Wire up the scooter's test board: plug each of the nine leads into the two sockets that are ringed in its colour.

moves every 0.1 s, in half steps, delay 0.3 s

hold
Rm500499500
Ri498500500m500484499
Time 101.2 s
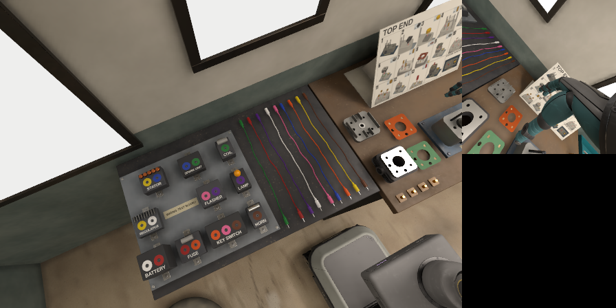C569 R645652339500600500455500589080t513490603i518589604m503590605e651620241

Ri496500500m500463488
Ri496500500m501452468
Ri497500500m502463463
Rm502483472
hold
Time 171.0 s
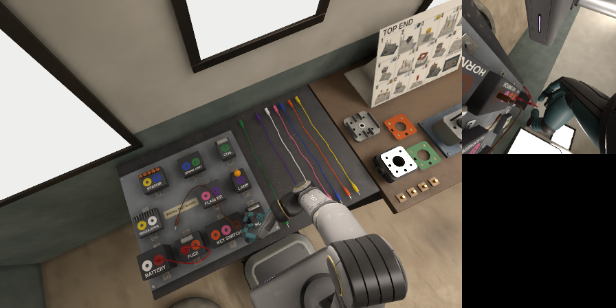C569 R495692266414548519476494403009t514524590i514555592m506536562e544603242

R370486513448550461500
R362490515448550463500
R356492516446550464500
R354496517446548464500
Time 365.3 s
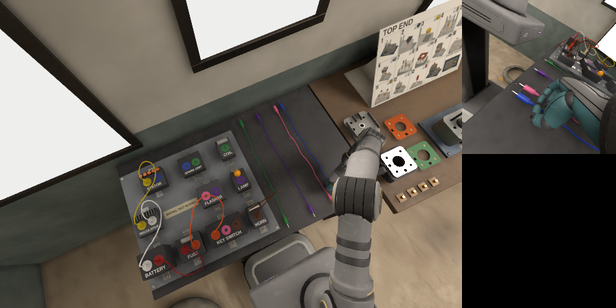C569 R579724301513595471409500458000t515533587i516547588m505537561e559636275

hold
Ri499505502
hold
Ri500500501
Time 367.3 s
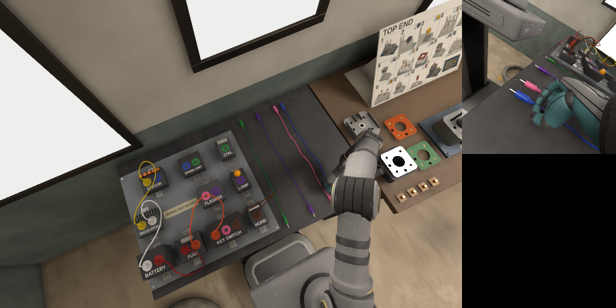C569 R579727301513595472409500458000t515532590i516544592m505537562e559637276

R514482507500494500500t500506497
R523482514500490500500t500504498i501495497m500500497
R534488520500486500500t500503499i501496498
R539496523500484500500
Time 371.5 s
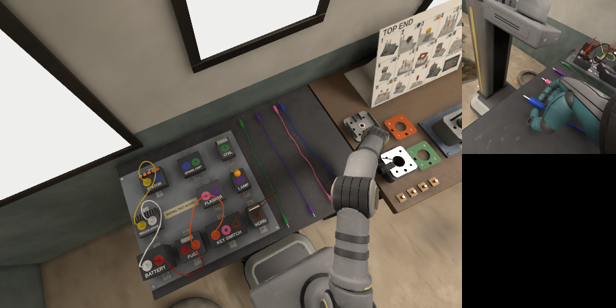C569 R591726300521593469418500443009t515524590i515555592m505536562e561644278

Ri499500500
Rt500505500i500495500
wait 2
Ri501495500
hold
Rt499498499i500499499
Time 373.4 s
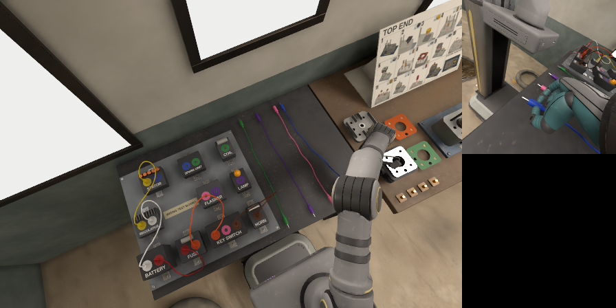C569 R591718300519594473417501445002t515528590i515548591m506537555e560637276

R494310489548524517500t501505498
R494308489549524519500t500506497i501494497m500501498
R494316489547524519500t500507497i501493497
R494330489542522518500t501508497i502493496
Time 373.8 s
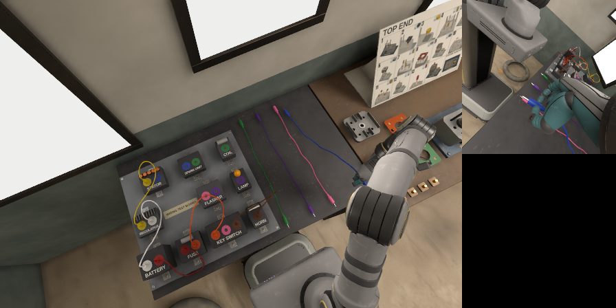C569 R590691300510599493411506455001t515528590i515548591m506537555e559616263

R494360491533518514500i501492496
R495396495525514511500t501509497
R498434498516508507500i501492496
hold
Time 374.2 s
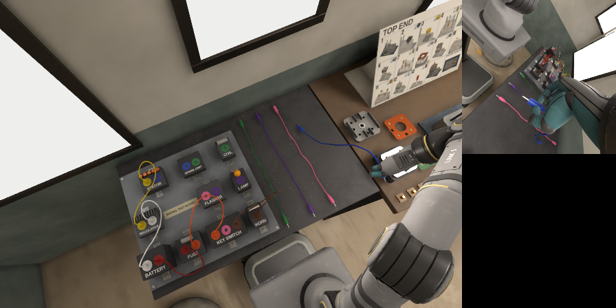C569 R589661299501598518405507469001t515529590i515548591m506538553e560603244

hold
Rt501505497i501494497
Rt501503498i501496498
hold
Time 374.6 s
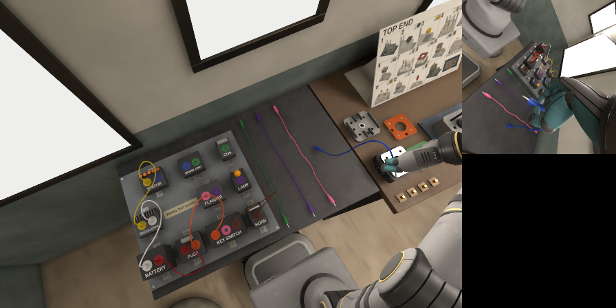C569 R588647298498595530403505476001t515529590i515548592m506538553e561600237

Rm500500501
hold
hold
R498500502
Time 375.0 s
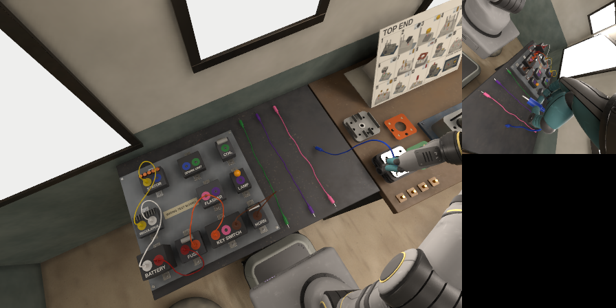C569 R588647298498595530403505476002t515528590i515548592m506538553e561600237

hold
hold
R491500514506502501500
R480500531511506502500
R462498556521512504500
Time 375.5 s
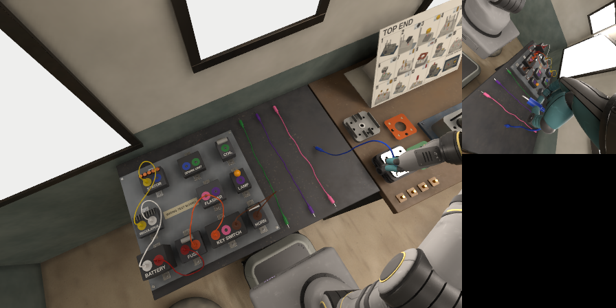C569 R588647298498595530403505476002t515528590i516548592m506538554e561600237

R447496582530518506500
R433486603543524510500
R424472613551528510500t500505498i500495497
R427450604553526512500t500506498i501494497
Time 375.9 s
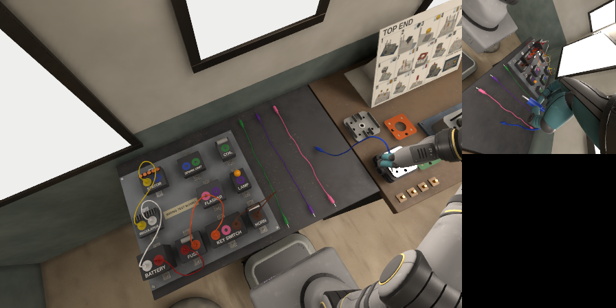C569 R585647303498594535402505479002t516528590i516548592m506538554e560600236

R434428589549518513500t500507497m500500499
R443404564540504515500i502493496
R447382541529488515500t501508497i501492496
R447366519521474512500t501508496i501491495
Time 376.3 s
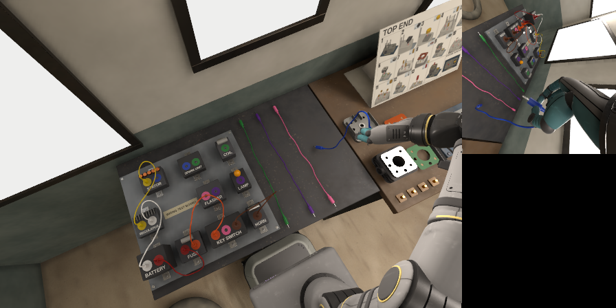C569 R574643320499582557400504493002t515528590i515548592m506538554e558599232

R443358499514462509500
R432350485510454510500
R415344474510450510500
R395350466508446511500
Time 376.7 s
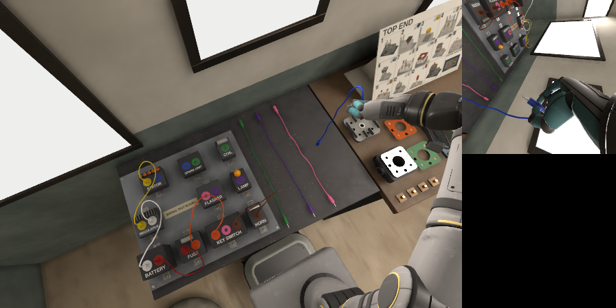C569 R565625329492570571400497491001t515529590i515547592m506538553e558599232

R377364457508444509500
R362396450508444509500
R352426442508444511500
R335456429508444511500
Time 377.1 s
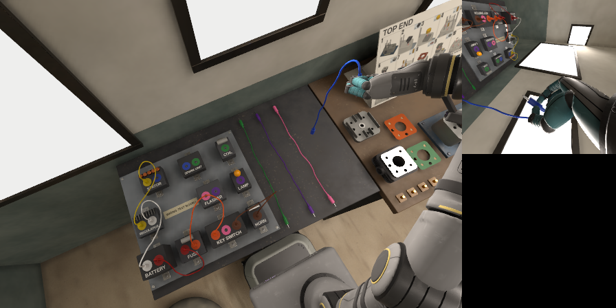C569 R552600325470565570406493466001t515529590i515547592m506538553e558601240

R323478419508444511500
R314492406508442511500
R313500398509442513500
R316504394508442511500
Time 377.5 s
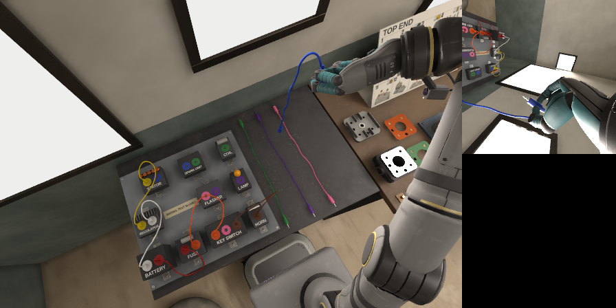C569 R528586316447560560421491439001t515529590i515547592m506538553e556604245

R324508392508442511500
R341524397508444511500
R361544405508446511500
R379576412508448511500
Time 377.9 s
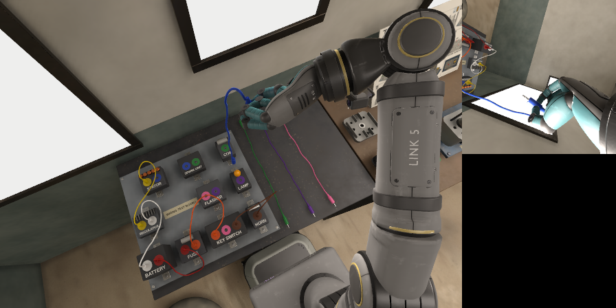C569 R497585300427554542445491417001t515529590i515547592m506538553e549600237

R390608420508446509500
R402634430508448509500
R415650441508448509500
R432656456506452509500
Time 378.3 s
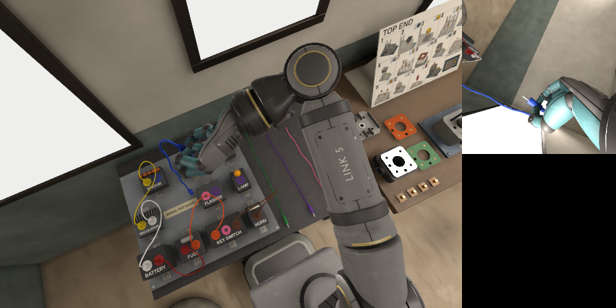C569 R473591283415548520473493404001t515529590i515547592m506538553e545600234

R446654474505458507500
R463638497503470505500
R477620519503486504500
R491604547500504500500t501507497i501493496
